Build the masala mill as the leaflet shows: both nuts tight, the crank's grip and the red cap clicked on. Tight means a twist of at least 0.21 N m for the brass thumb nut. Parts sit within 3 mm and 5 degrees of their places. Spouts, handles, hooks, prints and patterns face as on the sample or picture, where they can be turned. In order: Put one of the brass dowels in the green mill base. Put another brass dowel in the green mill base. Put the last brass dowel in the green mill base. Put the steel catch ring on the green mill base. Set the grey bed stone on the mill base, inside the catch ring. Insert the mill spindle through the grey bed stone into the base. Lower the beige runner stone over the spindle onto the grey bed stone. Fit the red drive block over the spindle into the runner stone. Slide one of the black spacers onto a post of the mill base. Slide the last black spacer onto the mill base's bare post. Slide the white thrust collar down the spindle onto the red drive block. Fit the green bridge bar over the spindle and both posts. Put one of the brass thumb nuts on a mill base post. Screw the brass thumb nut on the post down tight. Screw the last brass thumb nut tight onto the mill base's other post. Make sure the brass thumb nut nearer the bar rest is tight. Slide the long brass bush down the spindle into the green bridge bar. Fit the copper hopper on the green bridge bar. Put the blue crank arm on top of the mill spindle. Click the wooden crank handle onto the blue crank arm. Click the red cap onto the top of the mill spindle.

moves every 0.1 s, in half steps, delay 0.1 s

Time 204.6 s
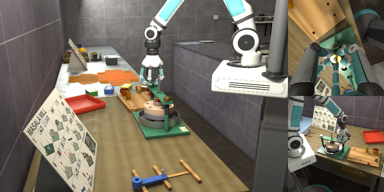C517 R508587582500600500552500414023t500479640i518492640m510515639r488515640l480498640e575450562

R500496503501430502500t501512493m487478481
R500496503501462502500t501512493
R500496503500484500500t501512493m487478480l518504490
Rt501512493i475513478
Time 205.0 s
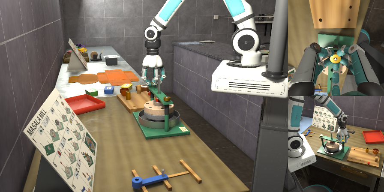C517 R508586583500600500583501445023t500479640i518492640m510515639r488515640l480498640e575450562

Rt501512493
Rt501512493i475514478
Rt501510495i479513483m489482485r517484484l515503493
R498496501500504500500t501504498i485511489m493487490r514489490l507501498
R497496502500508500500t501501500i489510492m496490493r511493493l502499500
R497498502501516502500t501499500i491508493m497492495r510496494l499498501
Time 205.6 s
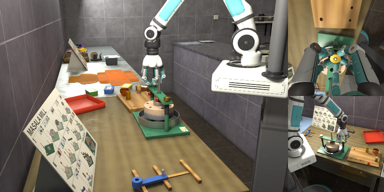C517 R508586583500600500583500445023t500479640i519493640m511515639r488515640l479498641e575450562

R497498502501524502500t501497501i493507495r508496495l496498502
R497498502498544501500t501496502i492507494m496493495r507497496l495497503
R497498502498564501500t500498501i497501499m498500500r501497499l507498497
R497498502500584500500m498501500r500497499l508498495
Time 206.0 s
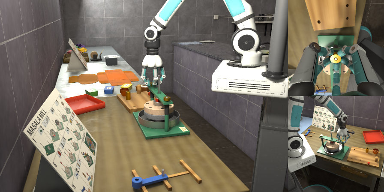C517 R508586583500600500567500426027t500475642i519495640m513515640r490518640l475496643e575450562

R497498502500598500500t500499500i499500500m499501500r499497499l506499496
R498498501500604500500m499500500r500497499l502499498
R500498503500606500500m499500500l501500500
R500498503501606502500t500505500i492502499m495496499r503493499l507502499
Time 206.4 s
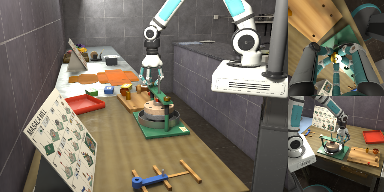C517 R507586583500600500503500400030t500474642i521494641m514517641r489518641l480493641e574450562

R500498503501606502500l506502499
R500498503498606501500i492502498m495495498r503493498l506502498
R500500503498606501500
R500502503500606500500t500502499
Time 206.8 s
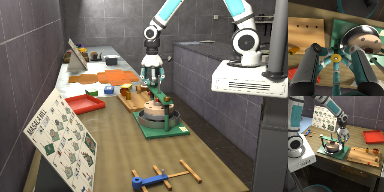C517 R507586582500600500432500426026t500478643i520494643m513516642r489517642l481493642e575450562

R500500503500606500500m496497498l506503497
R501500504500606500500
R501500504500608503500r503495497
R501500502500606503500
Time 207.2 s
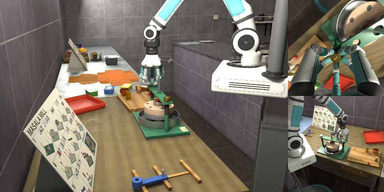C517 R507586583500600500400500495026t500478643i520493643m513515642r489516642l481493642e575450562

R501500502500606500500
R501500502500606500500
R501500502500604500500
R501500502498604501500
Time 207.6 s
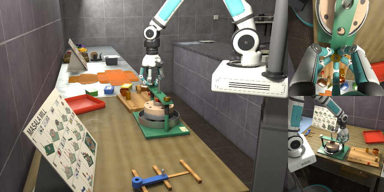C517 R507586583500600500426500567025t500477643i520493643m513515642r489517642l480493642e575450562

R501500502498604501500
R501500502501604502500l507503496
R501500502501604502500i494503497
R500500500500604500500
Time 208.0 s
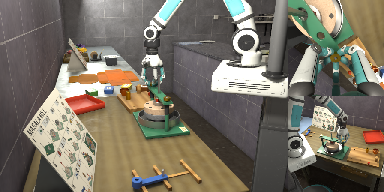C517 R507586583500600500494500600026t500478643i519493642m512515642r489517642l480493642e575450562

R498500501498604501500
R498500501498602501500
R500500503500602500500r504494497l508503496
R498500501500604500500
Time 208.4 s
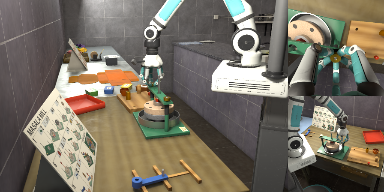C517 R507586583500600500565500576026t500478642i519494642m512516642r488517642l480493642e574450562

R498500501501604502500i495502497
R498500501501602502500
R498500501500580500500r504493496
R498500501500548500500i495501498m497496498
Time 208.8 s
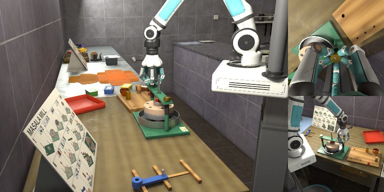C517 R507586583500600500599500510026t500478642i519494642m512516642r488518642l480494642e574450562

R500500503501522502500
hold
hold
R498500501498498501500m497496498l507502497
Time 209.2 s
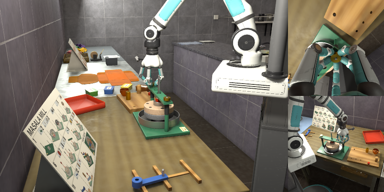C517 R508586583500600501600500495026t500478642i520494642m512516642r489518642l480494642e575450562

R498500501498496501500t500501500i498501499m499498499r502497499l503501499
R500500503500494500500t500499500i499500500m499500500r499500500l499500500
R500500503500492500500i501500500m500501500
R498500501500488500500t500499500i501499500m501501500r500501500l499500500
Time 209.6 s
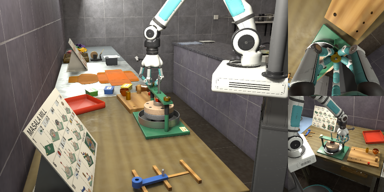C517 R507586583500600500600500497028t500478642i520494643m512517642r488519643l479494643e574450562

R500500503501484502500t500498500i501499500r500501500
R501500502501472502500t500497500i502499500m502501500r499501500l498499500
R501498502500456500500t500498500i502499500
R503498500500430500500
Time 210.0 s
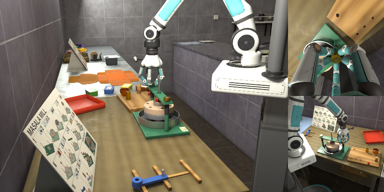C517 R507586583500600501599500514032t500475642i522494643m514519643r486520643l478493643e574450562

R503498500500408500500r500500499
R503498500500398500500
R504498502500394500500r501500499
R504498502500394500500r501500500
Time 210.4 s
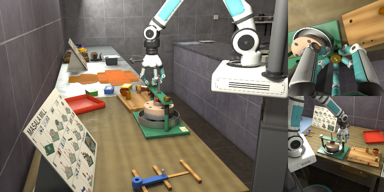C517 R507586583500600500568500573033t500475642i523493643m515519642r486520642l477493643e574450562

R503498500500394500500
R503500500500394500500
R501500502500396500500
R504498502500396500500
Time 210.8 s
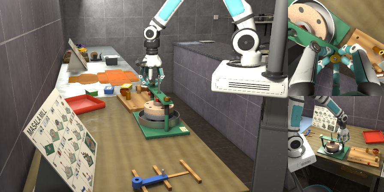C517 R507586583500600500495500600033t500475642i523493643m515519642r487520642l476492643e574450562

R504498502500394500500
R503498500500394500500t500499501i502500501m500501501r499501501l499500501
R503498500500394500500t500496502i505498502m503504502r497504502l496499502
R503498500500396500500t500494503i507497503m504506503r495505503l494498503
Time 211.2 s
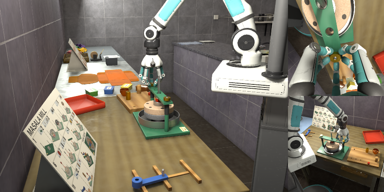C517 R507586583499600500426500567034t500474643i523493643m515519643r486521643l476492643e574450562

R504498502500396500500t500494503i506497503m504506503r495505503l494498503
R503498500500394500500i505498502
R501498502500394500500t500497501m501503501l497499501
R503500500501404502500i503499501
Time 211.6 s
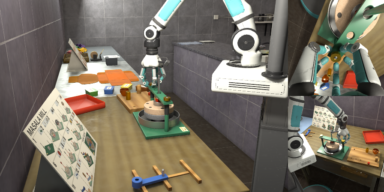C517 R507586583500600500400500494047t500468646i530490646m519525646r481526646l470491646e574450562

R504500502501436502500
R504500502502466499500
Ri502498501m501500500
Ri502498501
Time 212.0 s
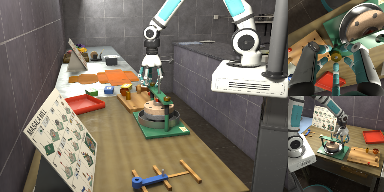C517 R507586583500600500411500454050t500467646i531491646m518528646r481526646l468490646e574450562

hold
hold
R506500501501504502500t500502500i499499501m502499500r501499500l502500500
R507500499501506502500t500505500i496500500r503496500l505501500
R507500499498508501500t500508500i492502500m501500500r505493500l508503500
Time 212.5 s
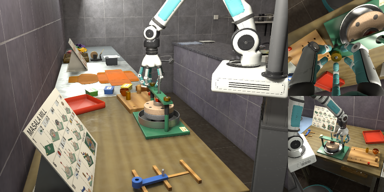C517 R507586583500600501410500456048t500469646i530491646m519528646r482525646l470490646e575450562

R507500499500510500500t500510500i490502500r506491500l510503500
R506500501500514500500t500511500i490503500r506491500l511504500
R504500502500522500500i492502500r501498500l508502500
R504500502500542500500t500500498i498501498m497495498r502496497l503501497
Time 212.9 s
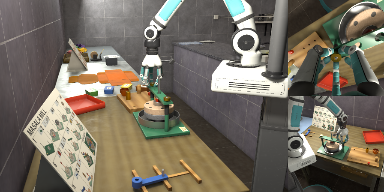C517 R507586583500600500406500466038t500479647i521493647m520528646r487521648l480494647e575450562

R503502500500564500500t500502496i495502496m494491497r504490494l505501495
R503502500500584500500t500503496i495503495m494491496r503487493l507501494
R506498501500600500500t500505497i494504496m495493497r502487494l509501495
R506498501498608501500t500507497i493504496m497495498r500485494l512499495
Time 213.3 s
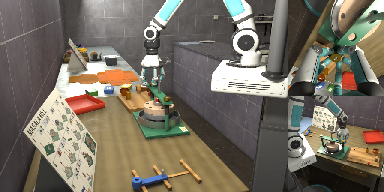C517 R507586583500600500403500523031t500477645i520492645m514520643r495524645l479498644e575450562

R506498501498608501500t500507497i491504496m498496499r498485495l510499496
R504498502500606500500i490502495m498497499r503491496l510502496
R503498500500606500500t500507497i488502494m497496498r505490495l511503495
R503498500500606500500t500508496i487502493l512503494
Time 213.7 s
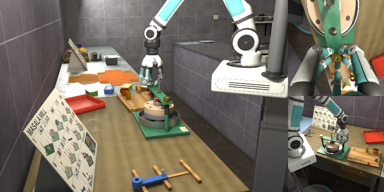C517 R508586583500600500449500586026t500479644i519493644m513517642r493519644l480498644e575450562

R504498502500606500500t500509496i487503493m496495497r505488494l513503493
R503496500498606501500i487503493l513502493
R503496500500606503500r504489494
R504498502501606502500
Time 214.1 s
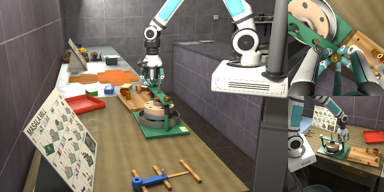C517 R508586583500600500526500597025t500479645i519492644m513517642r495519644l480499644e575450562

R501498502500606500500r504489494
R501496502500606500500
R502496503500606500500
R502496503500606500500i487505493m494496497l513499494
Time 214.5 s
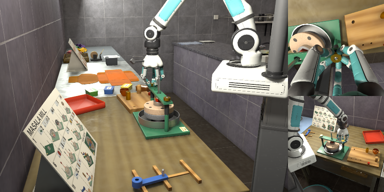C517 R508586582500600500587500550025t500480644i518490644m514516642r497520643l480500644e575450562

R502496503500602500500
R502496503501572502500i488508493m494497497r501488495l513497495
R502496503501540502500
R504496502500518500500i490509493l513495494
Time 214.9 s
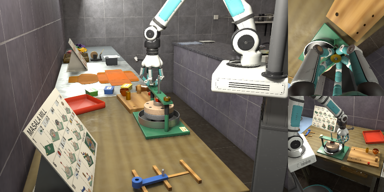C517 R508586582500600500600500498025t500480645i517489644m513516642r497520643l480502644e575450562

hold
Ri490511493l513493494
hold
Rt500506497i492509495m495498498r502492497l509499496
R502496503500498500500t500502499i497503498m498499499r500497499l504498499
R502496503500494500500t500499500i501500500m500501500r499500500l500499500
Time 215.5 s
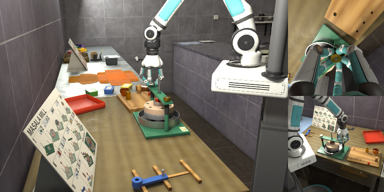C517 R508586583500600500600500497026t500479645i517489644m513516642r498521643l480503644e575450562

R504496502500492500500r499500500l500499500
R504498502500488500500t500499500i501500500m501501500r499500500l500499500
R503498500500474500500i501500500m501501500r499500500l500499500
R501498502500458500500t500498499i502499499m502502500r498502499l498499499
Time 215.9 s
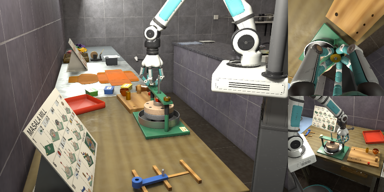C517 R508586583500600500600500509029t500477645i519488644m514517642r497522644l478502645e575450562

R503498500500444500500i502499500m501501500l498499499
R504498502500432500500t500498500m500499500
R504498502500426500500
R503498500500426500500t500498501i504502501m500502502r494501502l497495501
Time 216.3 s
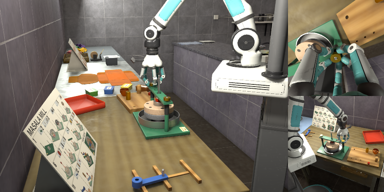C517 R508586583500600500584500554032t500475645i521487644m515517642r495523643l476501644e575450562

R503498500500426500500t500497501i505503502m501504503r491500503l497493502
R503498500500430500500t500497501i505503502m502505503r491500503l497493502
R504498502500448500500t500497501i504502501m502504502r493500502l498495502
R503498500498468501500
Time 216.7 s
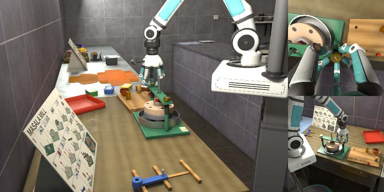C517 R508586583500600501549500587039t500472646i526491646m516522645r486523646l473493646e575450562

R503500500498484501500t500499501
R504500502500496500500l499499501
Rm500500501
hold
R503500500t500501500r500499500l501499500
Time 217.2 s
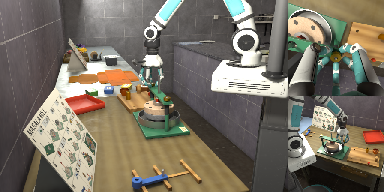C517 R508586583500600500543500590041t500471646i527491646m517523647r484523646l473492646e575450562

R503500500500502500500t500505500i496501500m498497500r502496500l504501500
R503500500500504500500t500508500i493502500m496494500r504493500l508502500
R504500502500506500500t500511500i490503500m494492500r506491500l510503500
R502500503500506500500m495493500r505494500
R501500502501506502500t500503497i495502497m496495496r505494496l506502496
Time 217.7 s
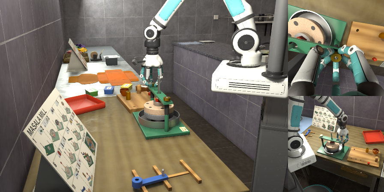C517 R508586582500600500546500589028t500479648i521493647m513517648r486519648l480494647e575450562

R501502502501508502500t500504496i494502495m496495495r506493494l506502495
R502502503500516500500t500505496i493503495m495494495r506491493l507502495
R501500502500524500500t500506497m495494496l507502496
R501498502500542500500i492504495m493494495r506489493l508502495
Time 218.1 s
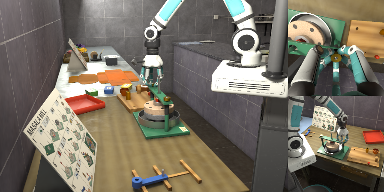C517 R508586583500600500555500583027t500479646i520492645m514516646r487519646l480495645e575450562

R501498502500562500500t500507496i491505495m491493494r506489493l510501495
R501498504500578500500t500508496i490506494m489493494l511500495
R502498503501586502500i490508494m488493493r505489494l513497494
R502498503501590502500t500509495i491510494m486494493r503487494l515495493
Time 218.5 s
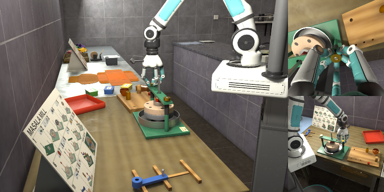C517 R508586582500600500590500544024t500480645i517489644m515514645r492518644l480500644e575450562

R502498503500588500500t500510495i491513494m486493493r501485494l517491493
R502498503498564501500t500511494i490515492m485493492r501484493l518490492
R502498503500538500500t500512494i489516492m485492492r501483492l519489491
R502496503500518500500t500513493i489517491m483491491r501481491l521489490
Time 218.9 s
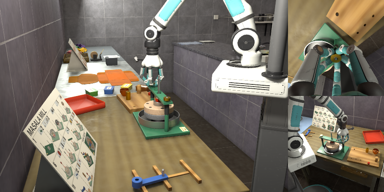C517 R508586582500600500600500499024t500479645i517489644m514514645r492518644l480499644e575450562

Ri488518490m482491490r501480490l522488489
Rt500514492i488519489m481490489r501477489l521499488
Ri487520489m481489488r501476488l522501487
Rt500511494i488513491m488489491r504482491l517502491
Rt500504498i496505497m495497497r501493497l506500497
R504496502t500499500i501500500m500501500r499500500l500499500
Ri501500500m500501500r499500500l500499500
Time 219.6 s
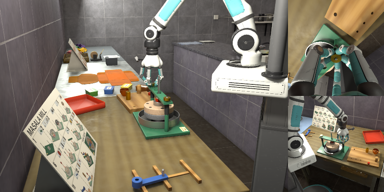C517 R507586583500600500600500497025t500480645i517488644m515514645r493519645l481493645e575450562

R504496502t500499500i501501500m500501500r499500500l500499500
Ri501501500m500501500r499500500l500499500
Rt500498500i503500500m501503500r498502500l498498499
R503496500t500494500i508500501m502506501r494504500l495497500
